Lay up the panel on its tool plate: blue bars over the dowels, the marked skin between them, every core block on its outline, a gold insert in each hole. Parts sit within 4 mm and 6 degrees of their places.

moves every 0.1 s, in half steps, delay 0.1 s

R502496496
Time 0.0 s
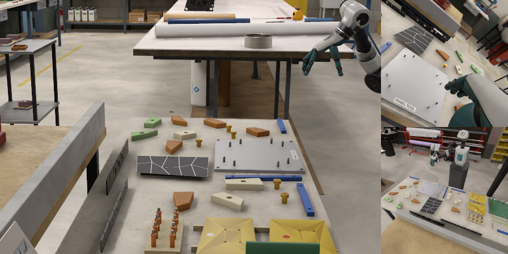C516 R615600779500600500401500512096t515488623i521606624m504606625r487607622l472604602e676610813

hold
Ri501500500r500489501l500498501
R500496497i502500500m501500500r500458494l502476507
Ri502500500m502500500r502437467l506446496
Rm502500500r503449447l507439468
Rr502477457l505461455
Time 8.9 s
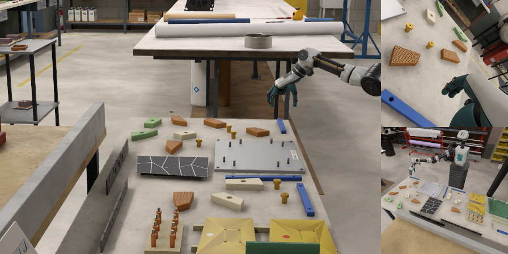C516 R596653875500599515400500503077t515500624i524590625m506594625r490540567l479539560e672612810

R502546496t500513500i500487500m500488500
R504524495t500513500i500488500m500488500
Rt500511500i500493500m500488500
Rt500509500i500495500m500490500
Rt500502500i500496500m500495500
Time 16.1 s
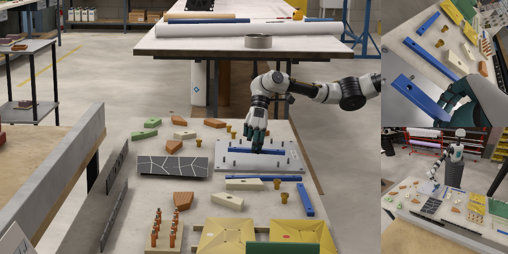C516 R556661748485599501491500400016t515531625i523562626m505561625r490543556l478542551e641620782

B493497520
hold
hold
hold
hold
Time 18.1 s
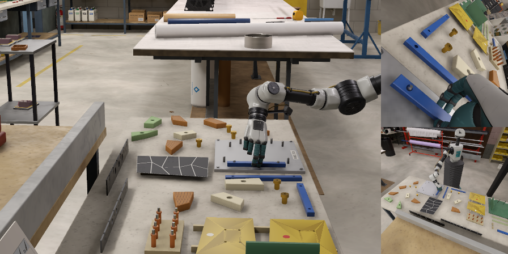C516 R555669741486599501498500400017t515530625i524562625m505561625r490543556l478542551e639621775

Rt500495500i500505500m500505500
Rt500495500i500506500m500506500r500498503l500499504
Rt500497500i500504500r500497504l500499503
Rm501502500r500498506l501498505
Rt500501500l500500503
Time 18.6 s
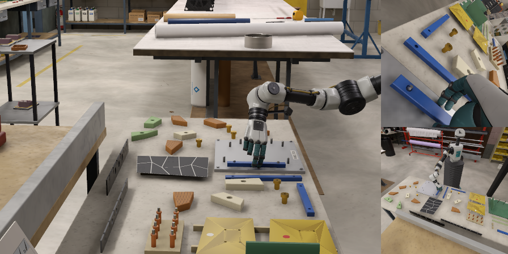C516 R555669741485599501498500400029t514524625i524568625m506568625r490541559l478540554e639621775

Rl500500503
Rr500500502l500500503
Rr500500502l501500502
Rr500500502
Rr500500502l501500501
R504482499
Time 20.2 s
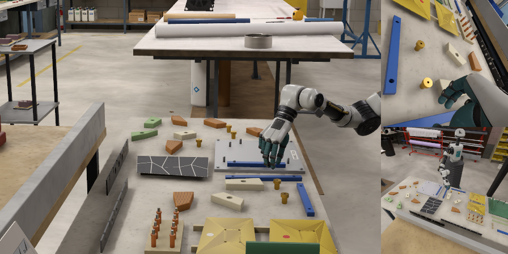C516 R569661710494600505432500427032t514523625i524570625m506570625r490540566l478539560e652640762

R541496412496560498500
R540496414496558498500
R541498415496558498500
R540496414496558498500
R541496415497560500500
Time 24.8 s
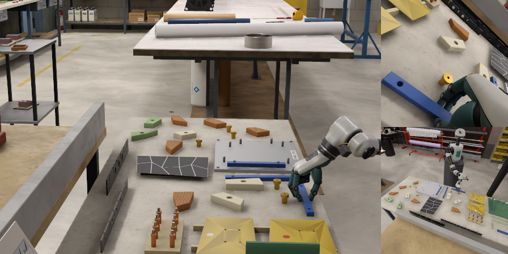C516 R585673673500600501400500503015t515532624i523563625m506562625r490540559l479539553e674643717

R489448520498502501500
R477438550r500501499l500501499
R461446581500504500500
R451464598
R448482603500504500500r499501499l500501499
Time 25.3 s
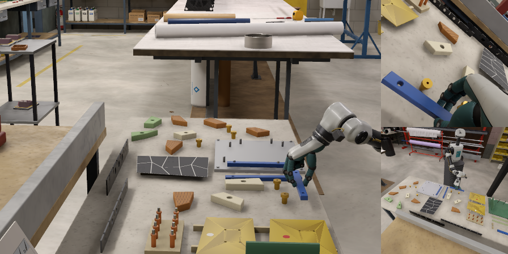C516 R579662684500600500400500505015t515532624i523563625m506563626r490541557l478541551e666642725

R447490606500504500500
R449494604500506500500
R449494604
R447494606501504502500
R447494606501504502500
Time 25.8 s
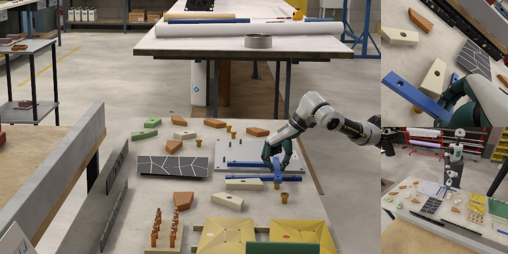C516 R567661708500600500400500508015t515532624i523563625m506563626r490542556l478542551e657642742

R450496606500506500500
R448494607500506500500
R447494606
R447496606501504502500
R447496606501504502500
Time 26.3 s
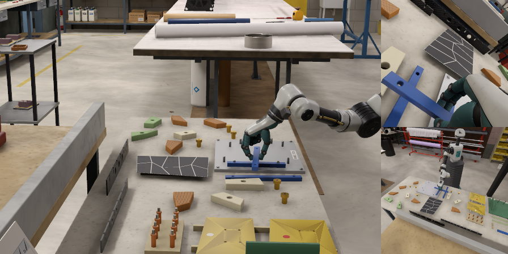C516 R551661737500600500401500512015t515532624i523563625m506563626r490542556l478542551e647634766

R449494604500504500500
R449492604500504500500
R448492607501506502500
R452492599
R459494585501504502500
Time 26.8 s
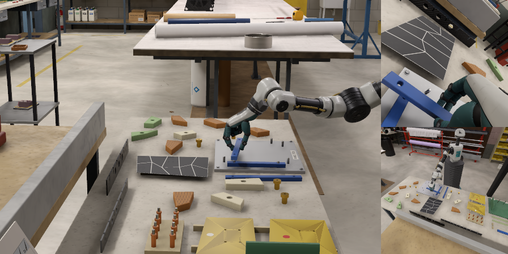C516 R538661764501600501401500516015t515532624i523563625m506563626r490542556l478542551e640624774

R474494557
R491494526
R501494504
hold
hold
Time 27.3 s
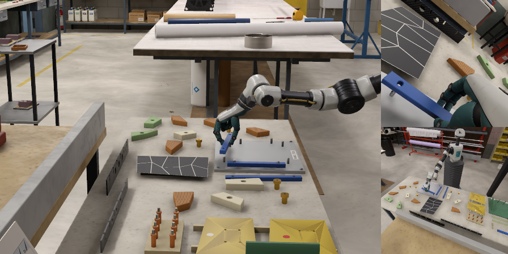C516 R533661774500600501401500517015t515532624i523563625m506563626r490542556l478542551e638619774

hold
hold
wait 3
R507504500
R509516499500498500500
R509520499t500512497m500493497r500501500
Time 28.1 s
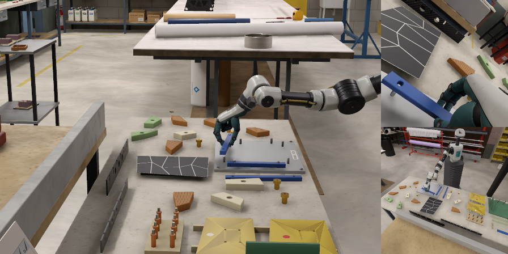C516 R533663774500600501401500517015t515532624i523563625m506563626r490542556l478542551e638620774

R504514499
R504512499
R504512499
R504512499
R504512499t500509498i500496499m499495498
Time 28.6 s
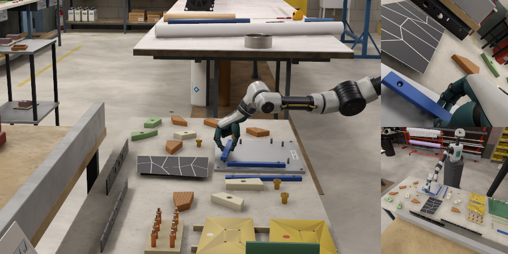C516 R533668774500600501401500516016t515532625i523563625m507562625r490543556l478542551e638621773

R504506499t500503499i500498499m500498499
Rt500499500i500501500m500501500
Rt500497500i500503500m500503500
Rt500495500i500505500m500505500
Rt500494500i500506500m500506500r500498503l501498504
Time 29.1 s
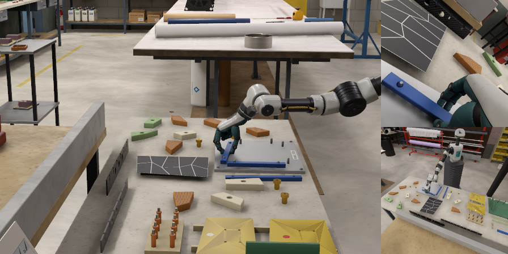C516 R533669774500600501401500516022t515529625i524566625m507566625r490543556l478542551e638621772

Rt500496500i500503500m500503500r500498506l500499503
Rr500500505l501498506
Ri500499500r500500503l500499503
Rr500500502l500500503
Rr500500502l500500502
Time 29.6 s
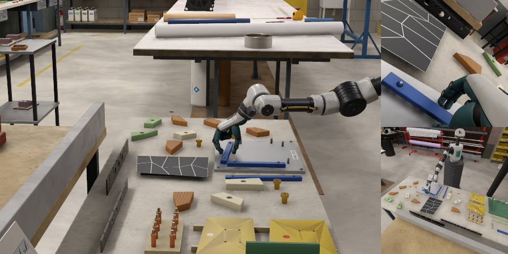C516 R533669774500600501401500516029t515525625i524568625m507569625r490541563l478540558e638621772

Rt500501500r500500502
Rr500500502l501500502
hold
R506486501r500499501l501500501
R506466501r500499501
R507446510500508500500
R512432524500522500500
R516438540500536500500t500498500i500502500m500502500
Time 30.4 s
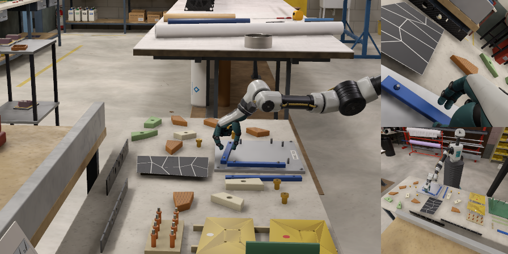C516 R533663775500600501402500520028t515526625i524568625m507569625r490540566l479539559e639620775

R517454552500544500500
R518474551498544501500
R517484545498540501500
R513492530500526500500
R508494514
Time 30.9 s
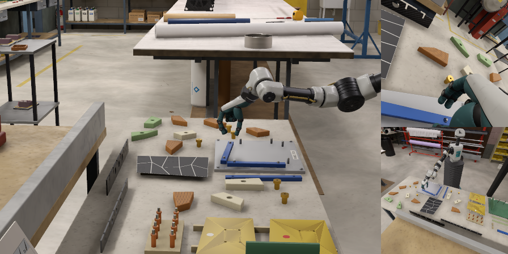C516 R537655786500600500414500552032t515524625i524570625m507571626r490540566l479539559e639619779

R505496504500504500500
hold
hold
hold
B502500501
B505501503
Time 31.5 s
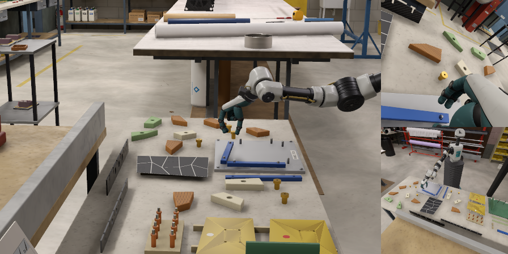C516 R537655787500600500416500554032t515524625i524570625m507571626r490540566l479539559e639619779

B510502505
B514502506
B519503508
B522504511
B526505513
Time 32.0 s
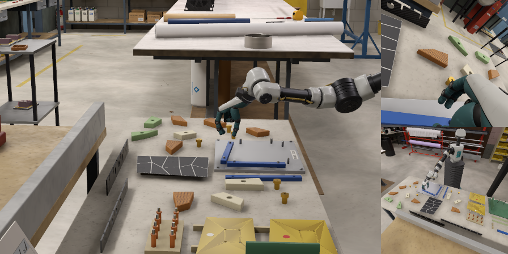C516 R533655779500600500415500553032t515524625i524570625m507571626r490540566l479539559e634619773

B529505514
B533505515
B536506517
B539507519
B542508521
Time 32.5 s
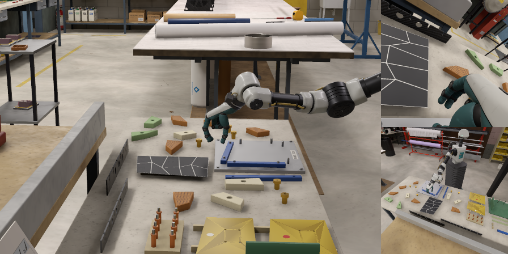C516 R520655753500600500412500548032t515524625i524570625m507571626r490540566l479539559e620619749

B545508522
B548509523
B549509524
B551509525
B554510526
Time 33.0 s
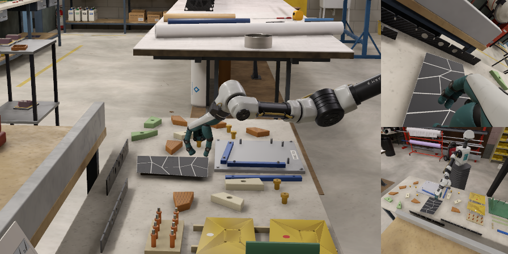C516 R504655715500600500409500541032t515524625i524570625m507571626r490540566l479539559e604619719

B554510526
B555510527
B557511528
B556511527
B558511528
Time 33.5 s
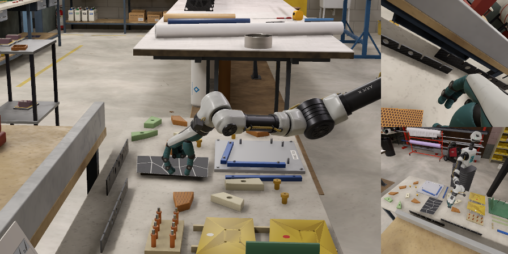C516 R491655674500600500405500533032t515524625i524570625m507571626r490540566l479539559e592619690

B557510527
B556510527
B556510527
B555510527
B554510526
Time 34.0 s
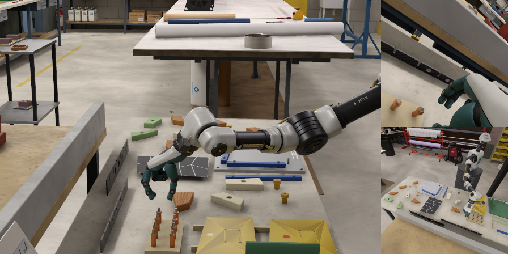C516 R480655621500600500403500522032t515524625i524570625m507571626r490540566l479539559e577619644

B552510525
B550509524
B548509523
B544508522
B542508520
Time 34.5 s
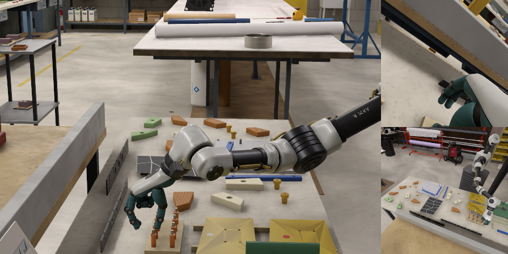C516 R475655577500600500401500514032t515524625i524570625m507571626r490540566l479539559e570619610

B540507519
B537506518
B533506517
B530505515
B526504512
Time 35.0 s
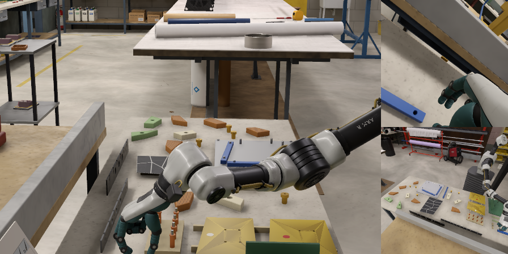C516 R474655544500600500400500507032t515524625i524570625m507571626r490540566l479539559e567619584

B522504510
B518503508
B515503507
B511502505
B506501503
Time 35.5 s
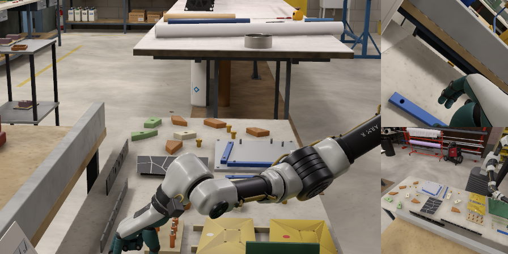C516 R474655528500600500400500504032t515524625i524570625m507571626r490540566l479539559e566619572

hold
hold
R496522512
R493548517
R493564515
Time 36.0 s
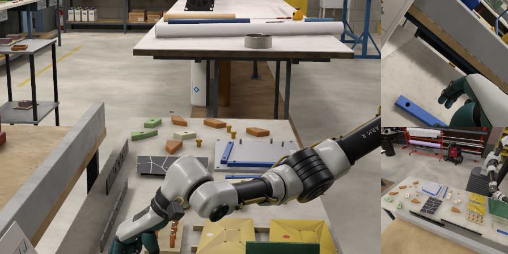C516 R473656527500600500400500504032t515524625i524570625m507571626r490540566l479539559e566619571

R499560508
R502552503
R502542503
R504520502
R504506502
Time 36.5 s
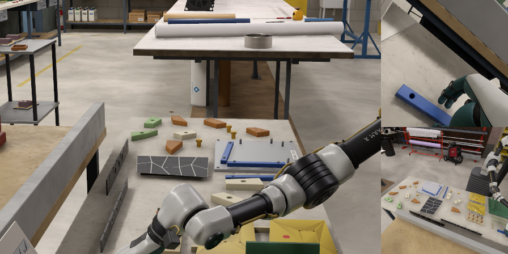C516 R472672529500600500400500504032t515524625i524570625m507571626r490540566l479539559e568622568

hold
Rt500507500i500495500m500494500
hold
Rt500507499i500495500m500494500
Rt500507499i500495500m500494500
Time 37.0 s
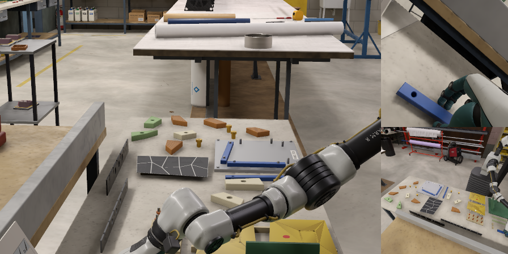C516 R472673529500600500400500504022t515529625i524566625m507565626r490540566l479539559e568622567

Ri500495500m500494500
R504496502t500499500i500495500m500499500
Rt501503499i500499500m500498499
Rt501509498i499498499m499496498r500500499l500500499
Rt502514496i499497498m499495497r500500497l500500497
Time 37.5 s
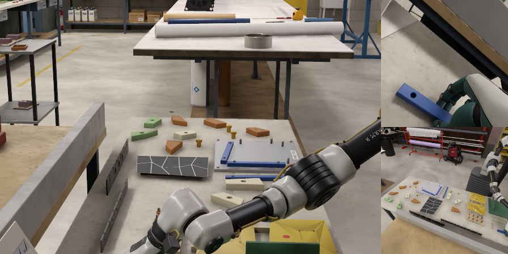C516 R472673529500600500400500504017t515530625i524562626m507562626r490540566l479539559e568622567

Ri499496498
Rt501513496i499494498m500494497r500500497
Rt501512497m500493498r500500497l501501498
Rl501501498
Rr500500497l501501498
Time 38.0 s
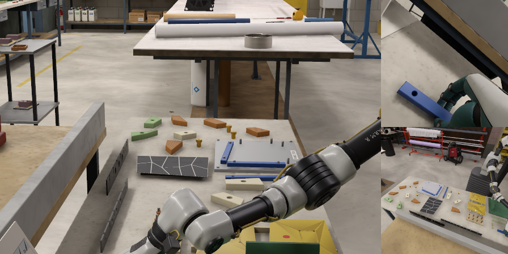C516 R472673529500600500400500504016t515532624i523563625m506562625r490540562l479540556e568622567

Rl500500498
Rr500501497l500500498
R504486502
R506470501r500501498l500501498
R513446494500504500500
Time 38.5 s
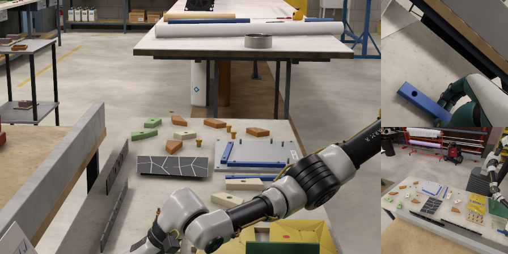C516 R472671528500600500400500504016t515532625i523562625m506562626r490541557l479541552e568621568

R528428480500510500500
R548426461500516500500r500501499
R564440445500520500500
R575456430500526500500
R580468427500528500500
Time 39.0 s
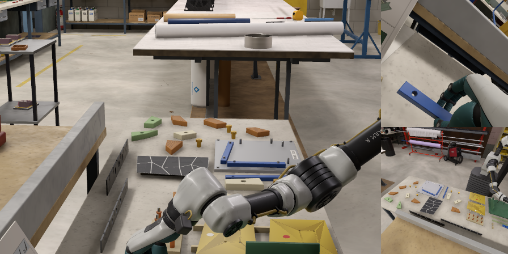C516 R483657518500600500402500518016t515532625i523562625m506562626r490542556l478541551e570623564

R580478427500528500500
R579486428500528500500
R573492434500526500500t500512497r499501500
R565494442500522500500
R544494462500514500500
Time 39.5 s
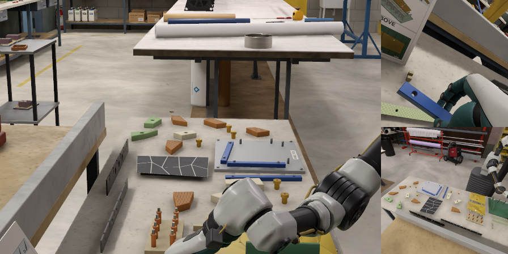C516 R500655502500600500408500539016t515532625i523562625m506562626r490542556l478541551e579625549

R522494482
hold
R502496503
hold
hold
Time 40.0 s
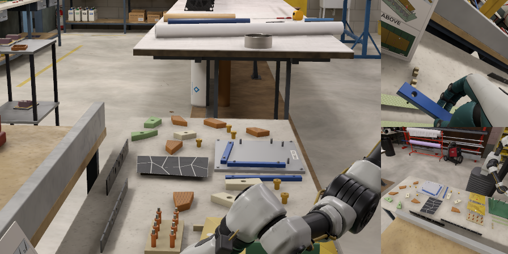C516 R504655498500600500409500542016t514532625i523562625m506562626r490543556l478541551e583624544

hold
hold
R503496500
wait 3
Rt500513496i500495499 B499500499
B496498494
B491495487
B484492479
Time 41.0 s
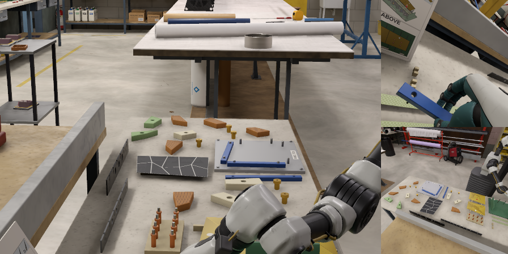C516 R503655500500600500410500543016t514532625i524562625m506562626r490543556l478541551e582624547

R500494507 B478489472
B473487465
B469485458
B464483452
B460482447
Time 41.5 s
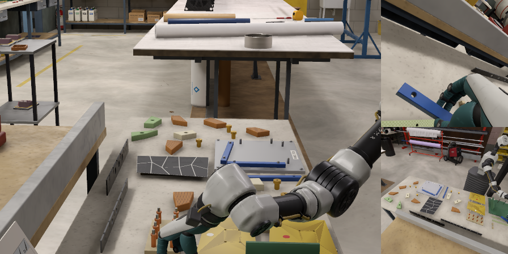C516 R492655537500600500416500554015t514532625i524562625m506562626r490543556l478541551e576624576

B456480443
B453479438
B449477434
B446477430
B444476427
